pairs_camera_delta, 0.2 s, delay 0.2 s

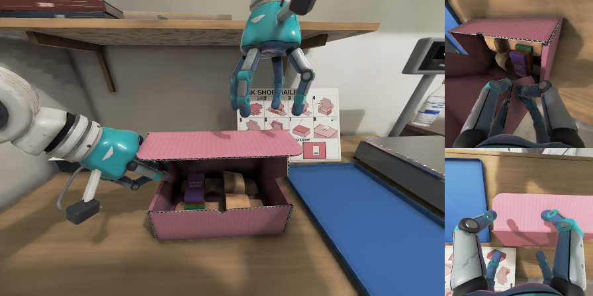R 68 -72 251, 1 93 37, -77 -23 60, 95, tips 0 -54 123, 54 0 123, 0 54 123, -54 0 123. L -125 47 303, 48 43 77, -51 84 -15, 0, tips 0 4 115, 11 0 121, 0 -9 120, -10 0 117. Base. Head -3 29. Camera 340, 0 -88 -48

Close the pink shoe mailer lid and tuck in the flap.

R: position x=-45 y=+17 z=+5 rotation rx=+0.1 ry=-0.1 rz=+0.2 grip=+1 thumb thumb_x=+0 thumb_y=+0 thumb_z=+0 index index_x=+0 index_y=+0 index_z=+0 middle middle_x=+0 middle_y=+0 middle_z=+0 ring ring_x=+0 ring_y=+0 ring_z=+0 | L: position x=+2 y=+3 z=+2 rotation rx=-1.4 ry=+1.1 rz=-0.1 grip=-1 thumb thumb_x=+0 thumb_y=-15 thumb_z=-14 index index_x=-36 index_y=+0 index_z=-38 middle middle_x=+1 middle_y=+34 middle_z=-35 ring ring_x=+32 ring_y=+0 ring_z=-23 | base forward=+0 left=+0 turn_left=+0.0
